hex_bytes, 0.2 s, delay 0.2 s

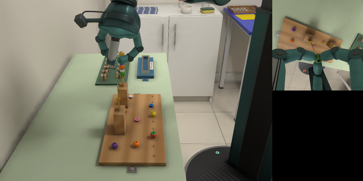R -60 278 632, -17 97 17, 17 -14 98, 12, tips 0 -14 136, 13 8 135, -12 7 136. Base. Camera 504, -1 49 87, 100 3 0

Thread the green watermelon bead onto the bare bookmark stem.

7DF7F1887800800800FFF800800800800800800800800800800800800
